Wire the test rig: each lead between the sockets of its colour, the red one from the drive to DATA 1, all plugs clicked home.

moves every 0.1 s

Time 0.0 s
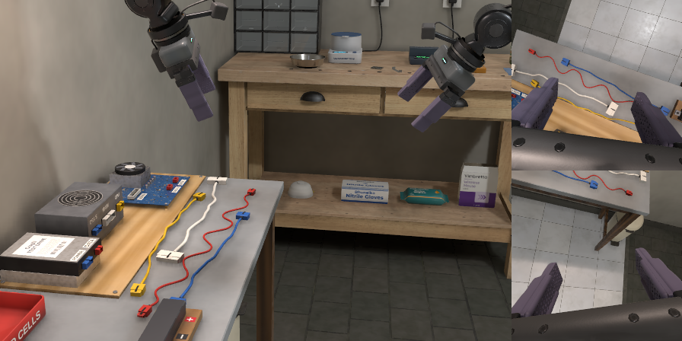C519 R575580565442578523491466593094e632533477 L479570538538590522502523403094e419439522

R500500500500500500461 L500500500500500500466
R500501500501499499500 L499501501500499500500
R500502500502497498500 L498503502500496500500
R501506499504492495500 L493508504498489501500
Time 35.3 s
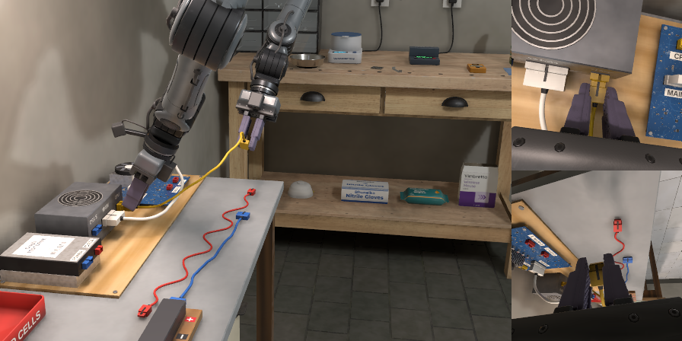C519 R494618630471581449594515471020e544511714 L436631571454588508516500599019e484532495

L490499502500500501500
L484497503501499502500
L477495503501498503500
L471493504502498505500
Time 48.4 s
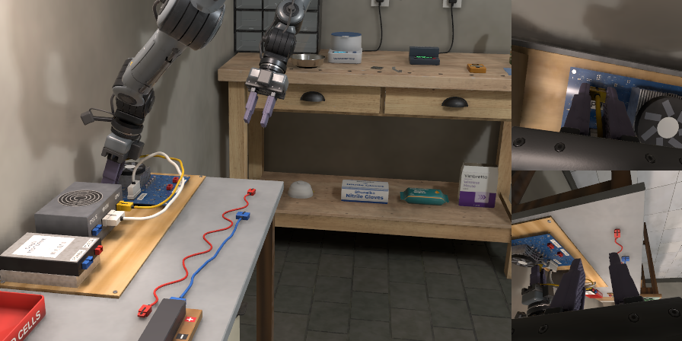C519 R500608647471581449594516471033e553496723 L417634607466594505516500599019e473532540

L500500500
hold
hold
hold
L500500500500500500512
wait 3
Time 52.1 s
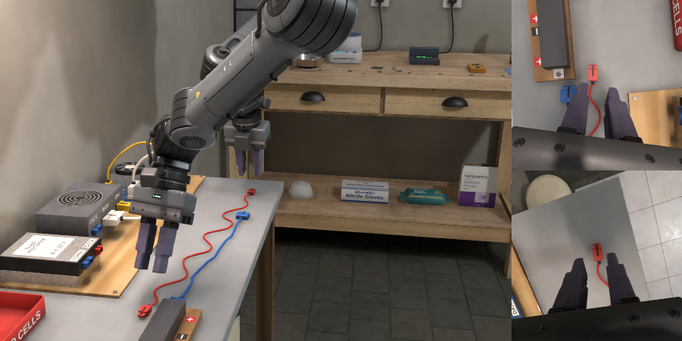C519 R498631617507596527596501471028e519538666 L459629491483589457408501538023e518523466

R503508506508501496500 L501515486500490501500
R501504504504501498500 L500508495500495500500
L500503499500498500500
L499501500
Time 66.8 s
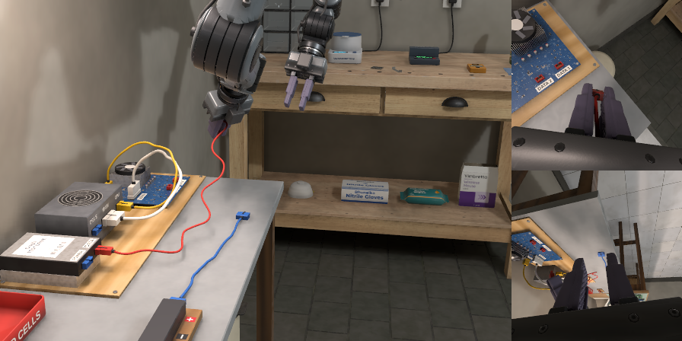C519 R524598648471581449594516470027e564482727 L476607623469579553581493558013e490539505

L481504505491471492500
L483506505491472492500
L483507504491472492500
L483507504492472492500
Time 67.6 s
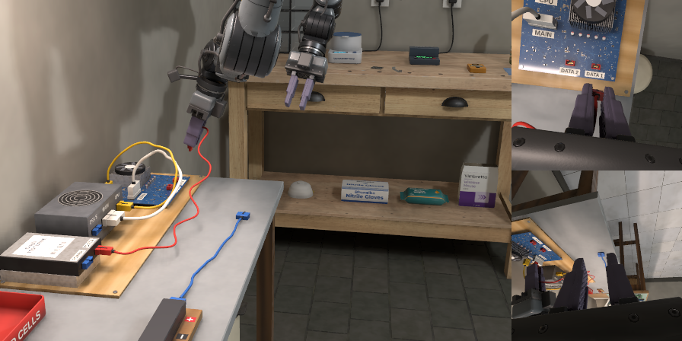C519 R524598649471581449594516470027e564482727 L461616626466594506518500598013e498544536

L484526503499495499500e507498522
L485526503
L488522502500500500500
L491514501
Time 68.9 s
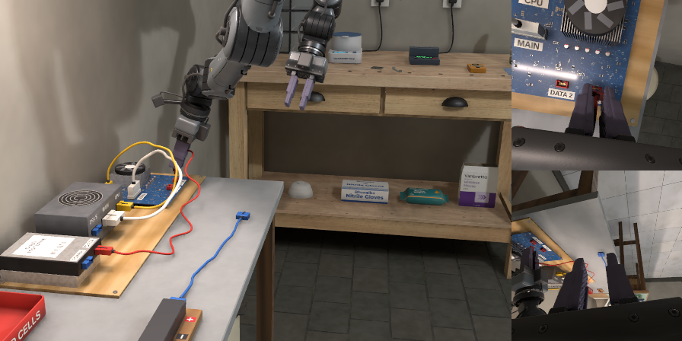C519 R524598649471581449594516470027e564482727 L453630628466594505516500599013e499542547

L499505500
L500505500
L500505500
L500505500
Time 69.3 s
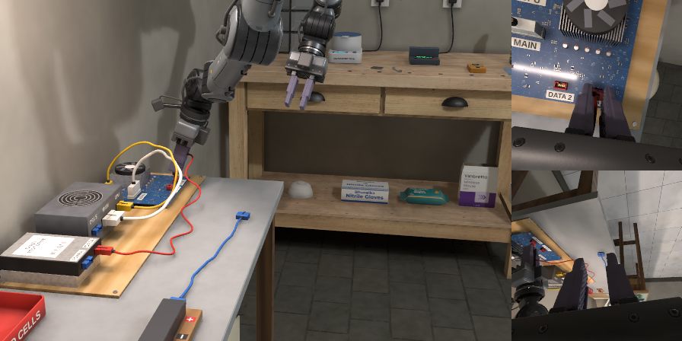C519 R524598649471581449594516470027e564482727 L452632628466594505516500599013e499541549

L500506499
L501508498
L502511496499500499500
L503515494
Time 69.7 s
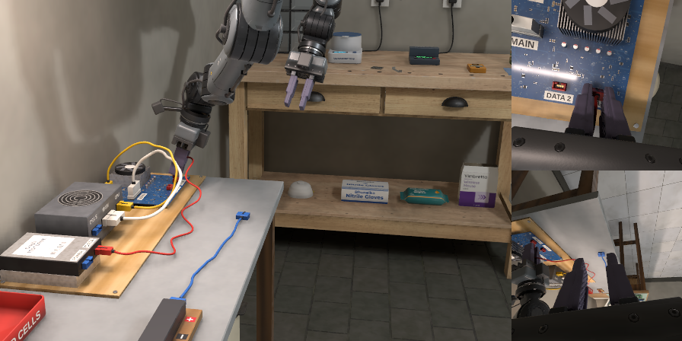C519 R523598649470581449594516470027e564482727 L453634628466594505516500599013e499541550

L504517492498500498500
L505517490e497500502
L505518489
L505517490
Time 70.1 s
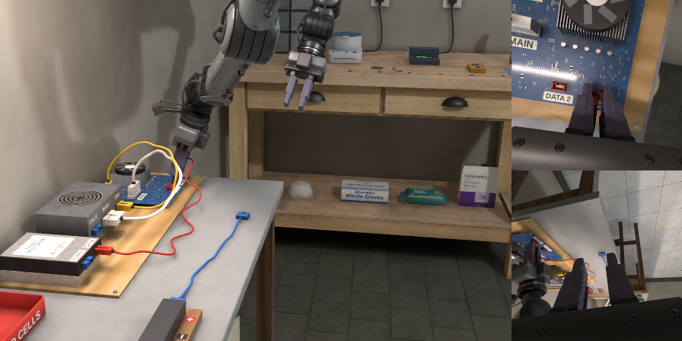C519 R523598649470581449594516470027e564482727 L452634628466594506516500599013e499541549

L503511493498500499500
L501504497499500499500
L500501499500500499500
L500498501500500500500
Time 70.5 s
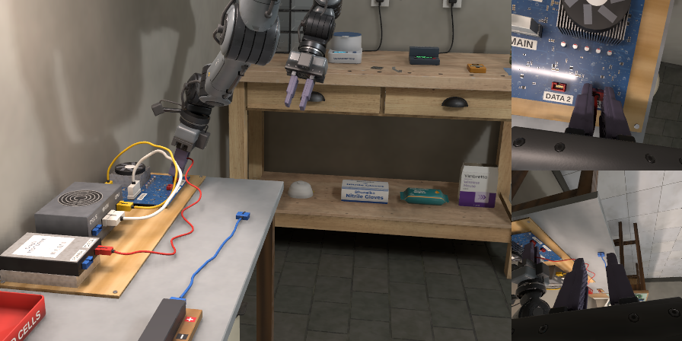C519 R524598649471581449594516470027e564482727 L452634628466594506516500599013e498541549

hold
hold
L500500500
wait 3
L500500500500500500512
hold
hold
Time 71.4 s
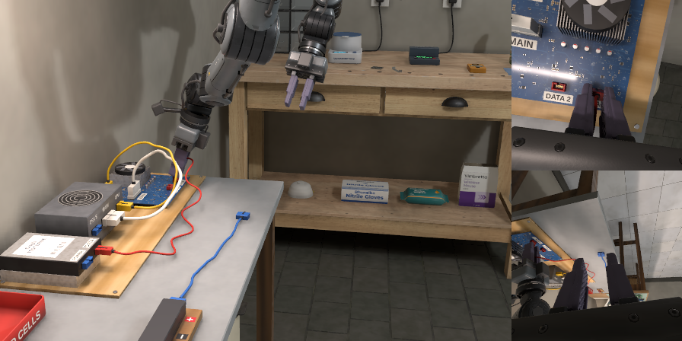C519 R524598649471581449594516470027e564482727 L452634628466594506516500599013e498541549

hold
hold
hold
hold
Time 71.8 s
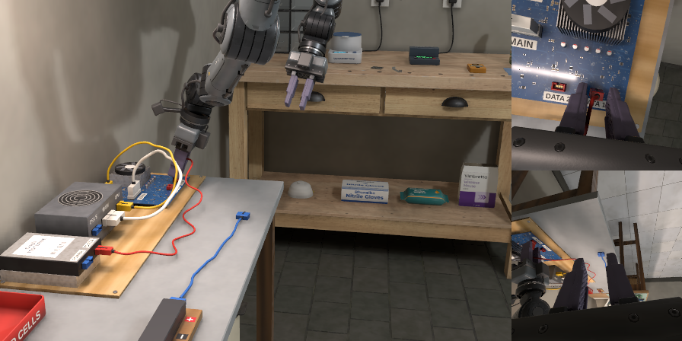C519 R524598649471581449594516470027e564482727 L452634628466594506516500599025e498541549

L501497500
L502492500
L505482500
L510471498500500500513
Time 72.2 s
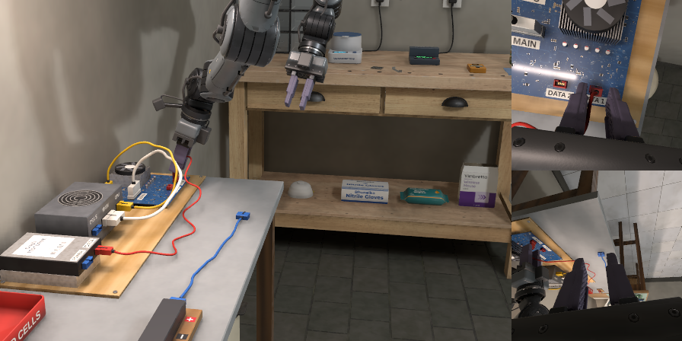C519 R524598649471581449594516470027e564482727 L454630628466594506516500599025e498542547

L514460496
L517454494500499500500
L515458484499495500500
L512467472499491501500
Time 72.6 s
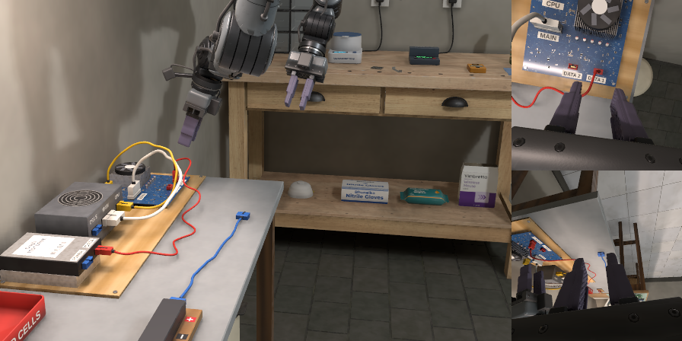C519 R524598649471581449594516470027e564482727 L460612624466594505513500599038e496543535

L508479455499486502500
L505491441499482502500
L503498431498479501500
L502500428498477501500
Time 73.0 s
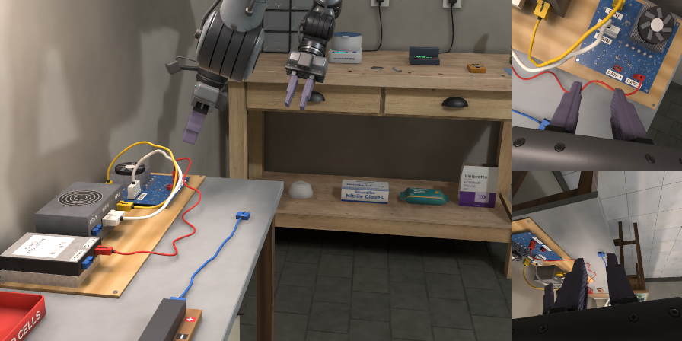C519 R524598648471581449594516470027e564482727 L464606600464593495488501599038e490541516

L502500428498476502500e486486456
L502501428498476502500e487484458
L503502428498477502500
L503503428498478502500
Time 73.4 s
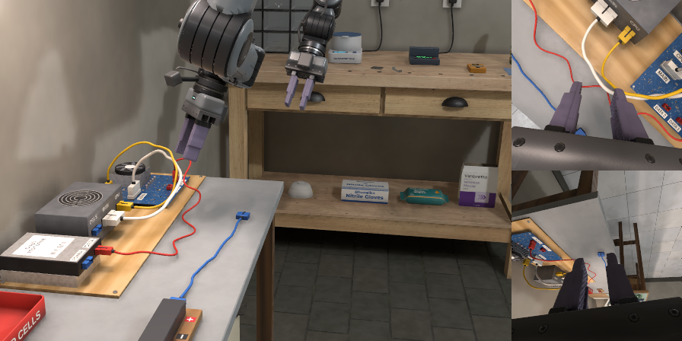C519 R524598649471581449594516470027e565482727 L465606569466592480454502589038e486535496

L503508430498479502500
L504514432498480502500
L505518435499481501500
L505520439499483501500
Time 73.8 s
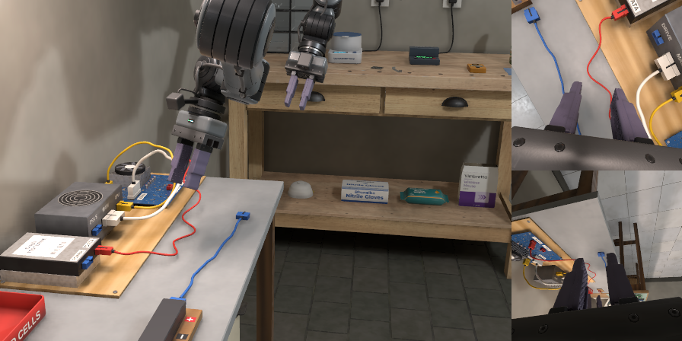C519 R524598648471581449594516471027e564482727 L467611539472591469429502571038e498530479

L505522442498485502500e557501484
L503522443498485502500e561499489
L504522443499484502500e557495491
L503524443499483502500e550498500
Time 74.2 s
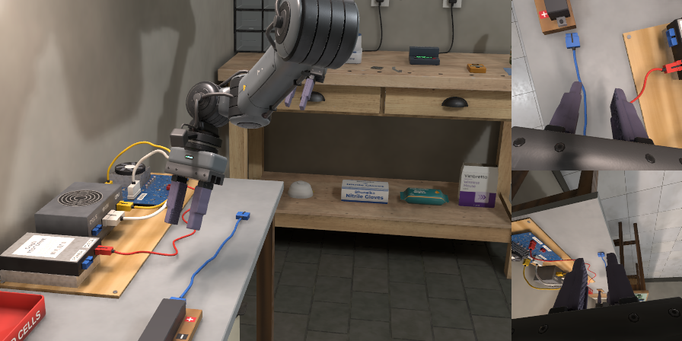C519 R524598649471581449594516470027e564482727 L469621513479590461414502551038e524529473

L503525448499483502500
L503524461499483502500
L501520475499486501500
L498513488499492501500
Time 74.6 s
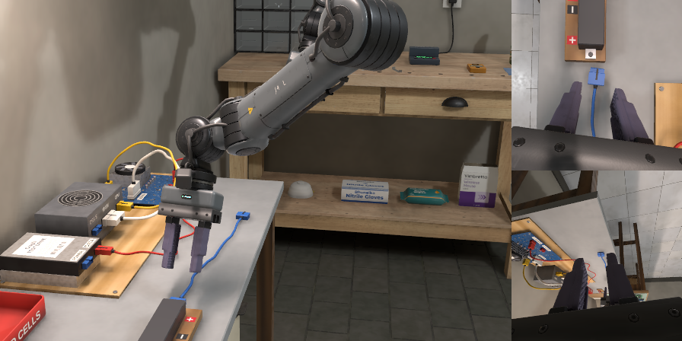C519 R524598649471581449594516470027e564482727 L470631495487589455404501529038e537531479

L499506496499496501500
hold
hold
hold
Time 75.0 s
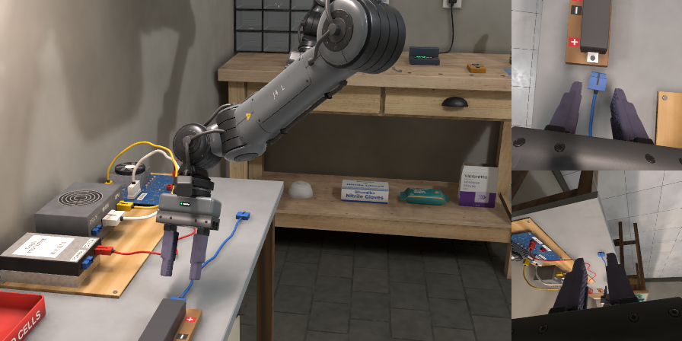C519 R524598649471581449594516470027e564482727 L470633494488588454403500525038e537532480

L499502499
L499506497
L498511495
L497516492
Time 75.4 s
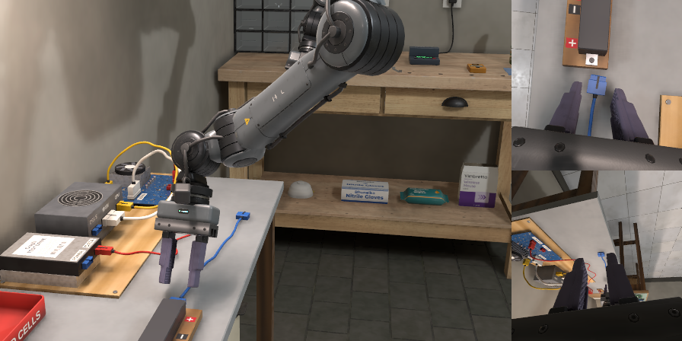C519 R524598649471581449594516470027e564482727 L469636492488588454403500526038e537533482

L497516492501500500500
L498513494
L499508496
L499504498500500500461
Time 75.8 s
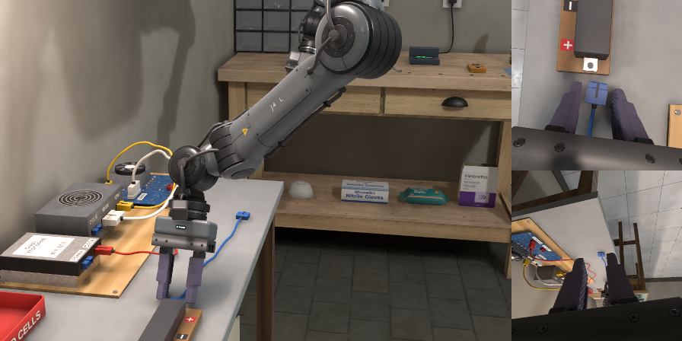C519 R524598649471581449594516470027e564482727 L469641490488588455403500525038e537535485

hold
hold
L500500500
hold
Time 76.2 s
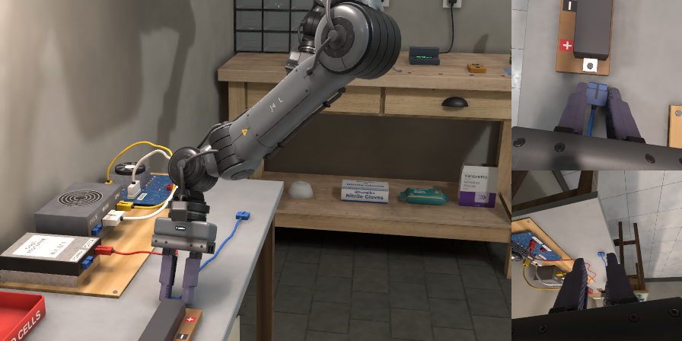C519 R524598649471581449594516470027e564482727 L469641490488588455403500526025e537535485

hold
hold
L500497500
L500493500500501500500
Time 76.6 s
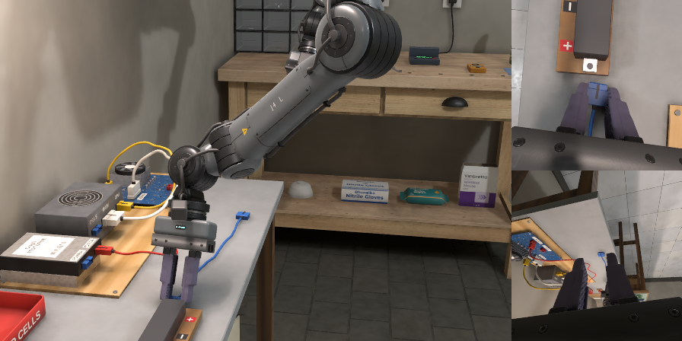C519 R524598649471581449594516470027e564482727 L469640490488588455403500526024e537535485

L499484500500502500500
L498477501500503500500
L493477503500510500500e502489484
L488482506500519500500e498488482
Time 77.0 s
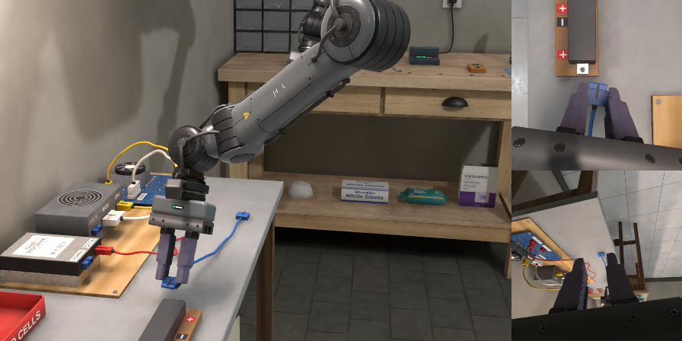C519 R524598649471581449594516470027e564482727 L466631491483589457407500537024e538531479

L483489509500527500500
L479494511500532500500
L478497512500534500500
L479498513501535500500
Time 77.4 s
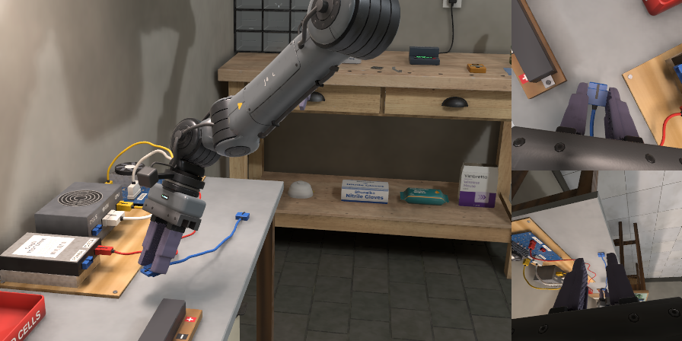C519 R524598649471581449594516470027e564482727 L457629496464588470436501577024e532525470

L479498514501535500500
L480499514500535500500
L480501514500534500500e481488487
L481502514501533500500e481490490
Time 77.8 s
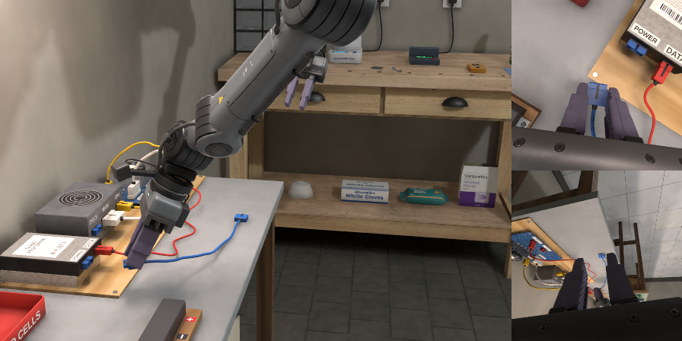C519 R524598648471581449594516470027e564482727 L448629502454588492483500599024e524519462

L480503513501530500500e479493494
L478504510500525500500
L478506508500516500500
L481507506501507500500
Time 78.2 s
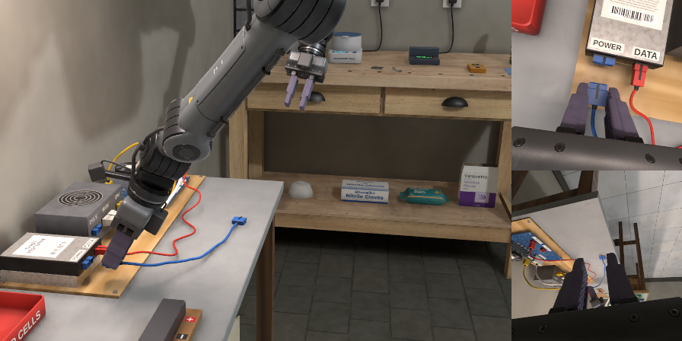C519 R524598648470581449594516470027e564482727 L439631506454588507515500599024e515518462

L488505504
L494502502500501500500
hold
hold
hold
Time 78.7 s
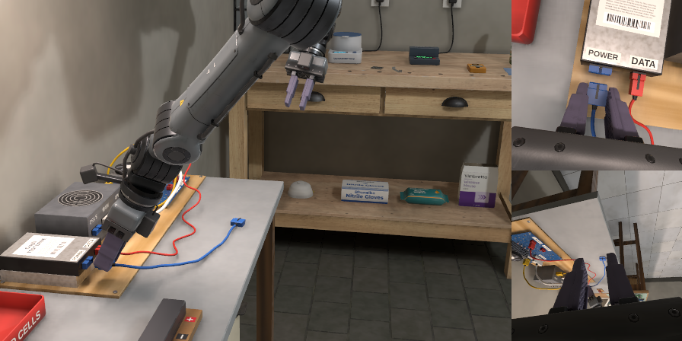C519 R524598649471581449594516470027e564482727 L437632507454588508517500599024e513520463

L498500500
L495500500
L494500501
L495500501
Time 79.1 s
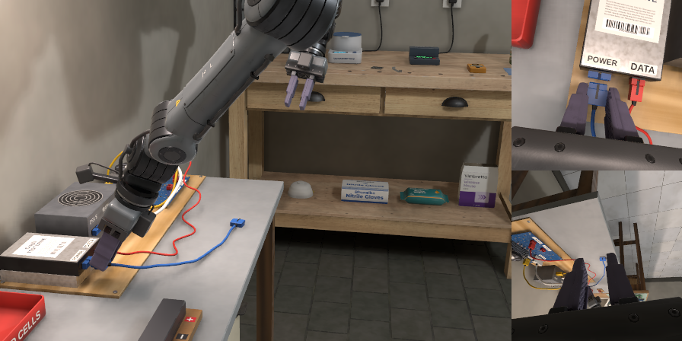C519 R524598649471581449594516470027e564482727 L435632507454588508517500599024e512520464

L496500500
L495500500
L492499501500500501500
L488497502500499502500
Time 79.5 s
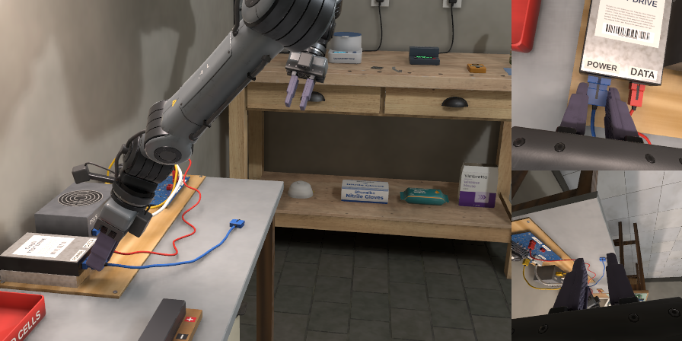C519 R524598648471581449594516470027e564482727 L433632507454588508516500599024e511521465

L481495503501499503500
L473493504502499504500
L467491505502499506500
L462489506502499508500
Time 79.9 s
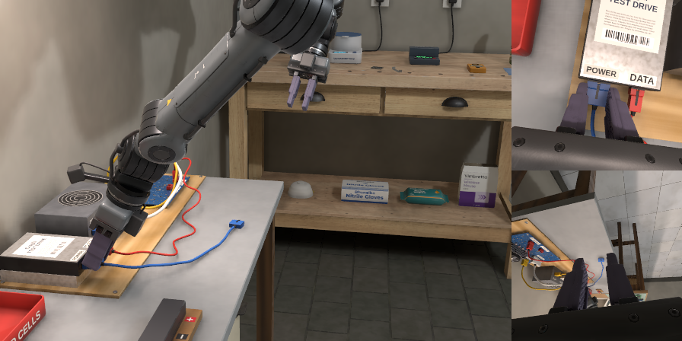C519 R525598648471581449594515471027e564482727 L432632507455589508516500599025e510521466

L464488505
L466489505
L478493503501499506500
L491497501501500504500
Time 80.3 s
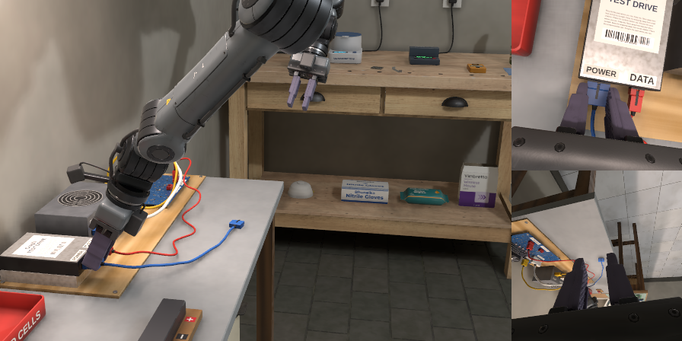C519 R525598648471581449594515470027e564482727 L432632507455589507516500599024e509521465

L499499500500500502500
L504501500500500501500
L504501500
L504501500
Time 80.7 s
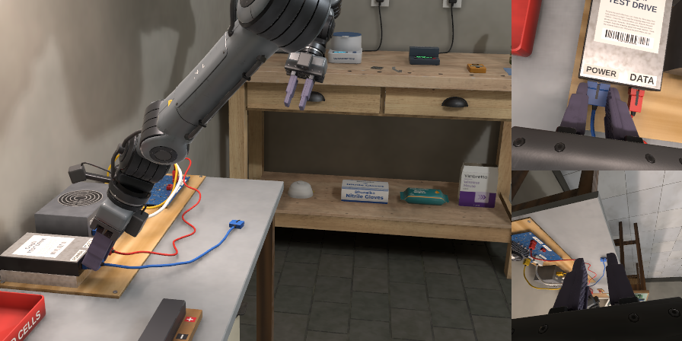C519 R523598649470581449594516470027e564482727 L432632507454588507516500599024e510521465

hold
hold
L501500500500500500500
hold
hold
